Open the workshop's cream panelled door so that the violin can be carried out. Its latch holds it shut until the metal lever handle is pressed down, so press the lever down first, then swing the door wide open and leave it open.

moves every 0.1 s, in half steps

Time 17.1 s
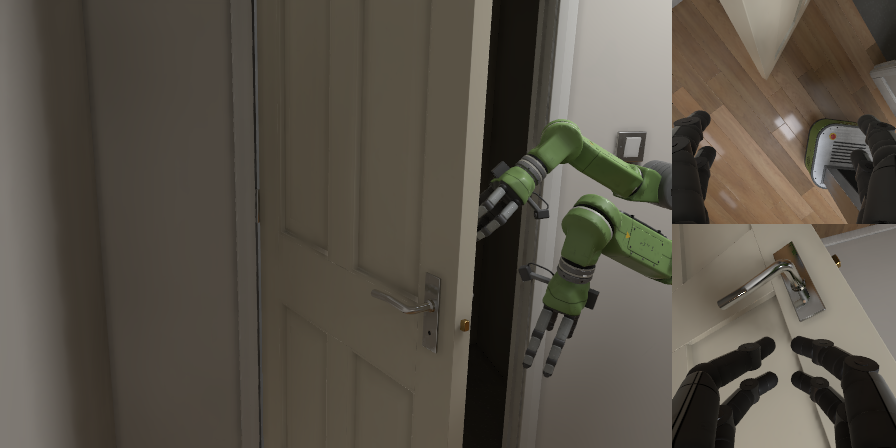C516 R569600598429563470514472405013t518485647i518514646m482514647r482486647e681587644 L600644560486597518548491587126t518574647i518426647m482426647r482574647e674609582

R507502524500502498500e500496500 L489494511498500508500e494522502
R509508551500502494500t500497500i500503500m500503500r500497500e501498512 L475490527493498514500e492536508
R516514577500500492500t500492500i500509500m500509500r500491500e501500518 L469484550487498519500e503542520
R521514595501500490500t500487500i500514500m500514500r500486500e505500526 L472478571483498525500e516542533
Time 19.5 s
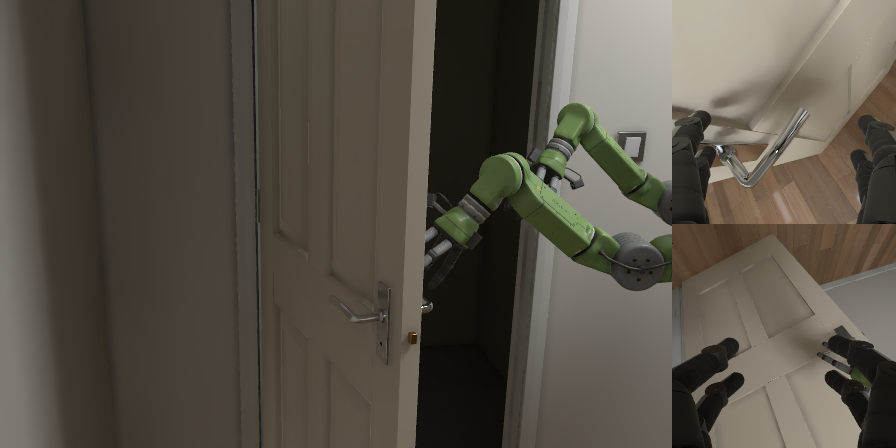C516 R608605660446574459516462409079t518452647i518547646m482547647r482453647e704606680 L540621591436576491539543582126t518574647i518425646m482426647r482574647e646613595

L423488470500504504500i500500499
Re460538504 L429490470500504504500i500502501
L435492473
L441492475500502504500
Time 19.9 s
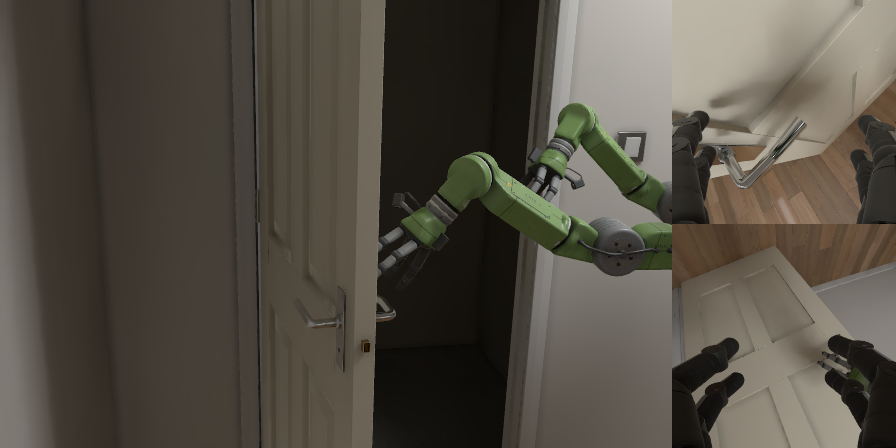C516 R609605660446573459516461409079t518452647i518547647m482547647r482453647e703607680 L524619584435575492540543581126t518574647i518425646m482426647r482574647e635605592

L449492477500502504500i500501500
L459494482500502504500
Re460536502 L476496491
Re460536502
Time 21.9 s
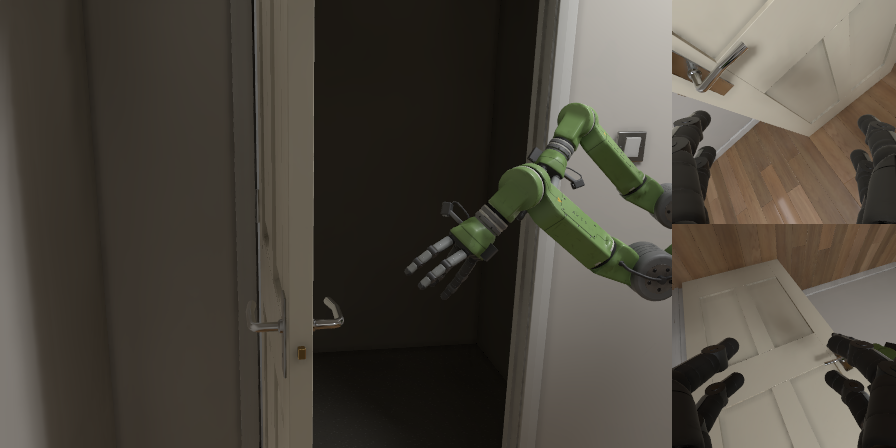C516 R609605660446573459516461409079t518452647i518547646m482547647r482453647e702608680 L549623583432573493540544580126t518574647i518426646m482426647r482574647e656618592

L524502503
hold
L502498500
hold
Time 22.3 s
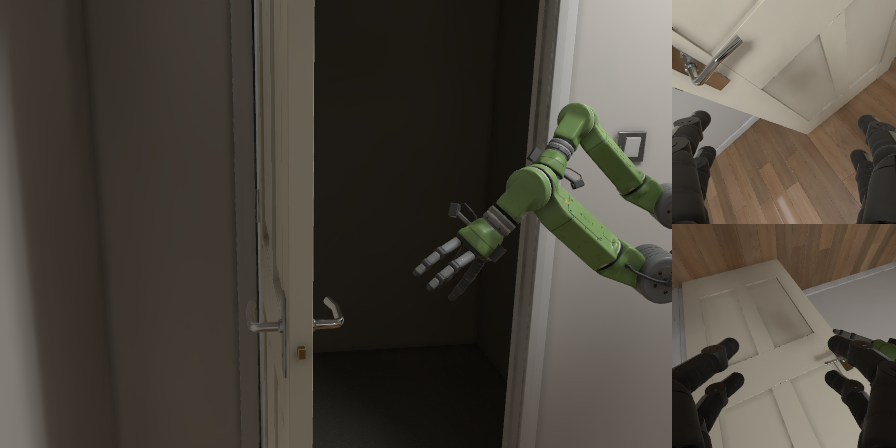C516 R608605660446573459516461409079t518452647i518547647m482547647r482453647e702608680 L552623584433574493540544580126t518574647i518426646m482426647r482574647e658619592

hold
hold
L506498500
hold
hold
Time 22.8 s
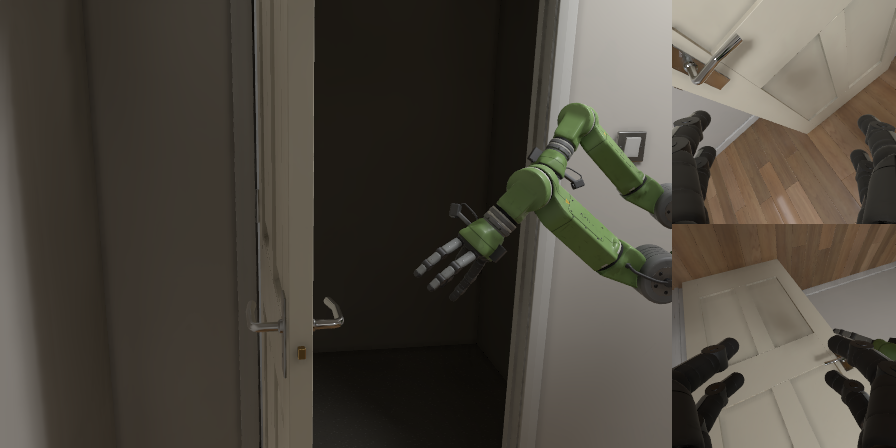C516 R609605660446573459516461409079t518452647i518547646m482547647r482453647e702608680 L552623583433574493540544580126t518574647i518426646m482426647r482574647e659619592

hold
hold
L504496500
hold
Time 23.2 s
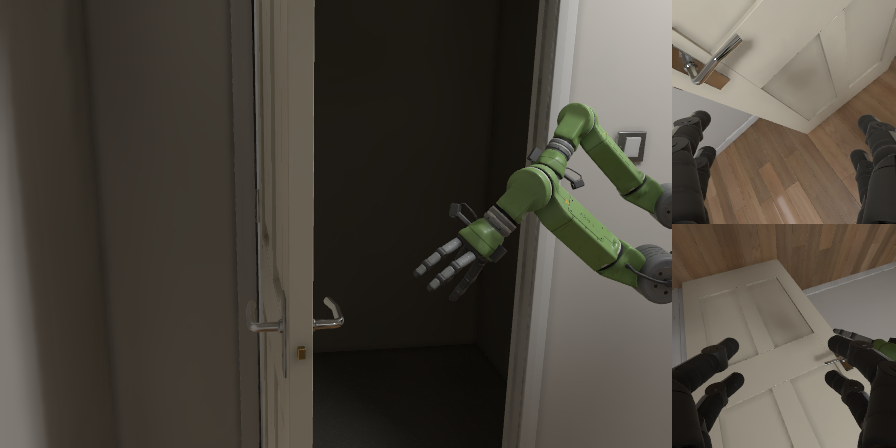C516 R609605660446573459516461409079t518452647i518547646m482547647r482453647e702608680 L552623583433574493540544580126t518574647i518426646m482426647r482574647e658619592

hold
hold
hold
hold
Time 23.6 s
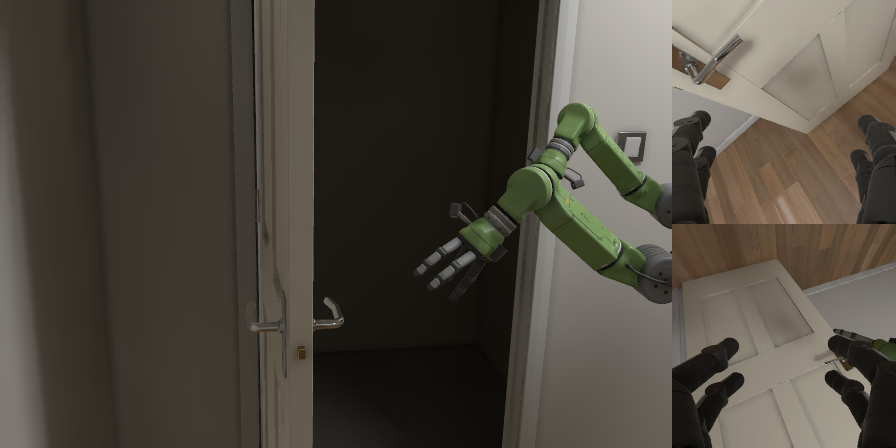C516 R609605660446573459516461409079t518452647i518547647m482547647r482453647e702608680 L552623583433574493540544580126t518574647i518426646m482426647r482574647e658619592

done
